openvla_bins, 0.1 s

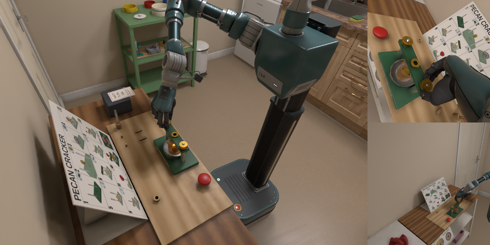R -63 -3 877, -3 72 69, -36 64 -68, 24, tips 15 26 125, 24 64 126, 6 66 125, -10 40 66, -22 39 60. Base. Camera 746, 2 -71 -70

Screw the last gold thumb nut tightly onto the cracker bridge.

128 128 128 128 148 147 22 128 127 128 128 128 128 128 128 128 128 128 128 128 128 128 128 128 128
